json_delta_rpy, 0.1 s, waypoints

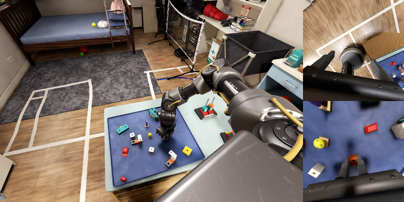R 434 -356 21, 0 0 -100, 15 -99 0, 21. L 399 320 299, 0 -1 -100, 48 -88 1, 110. Base. Camera 117 -45 778, 58 -39 -72, -56 -83 0

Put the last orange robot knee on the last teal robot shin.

{"right": {"position": {"x": 0.1, "y": -5.3, "z": 23.6}, "rotation": {"roll": 0.0, "pitch": -0.1, "yaw": -0.2}, "grip": 0.00}, "left": {"position": {"x": 0.8, "y": -0.7, "z": 0.6}}}
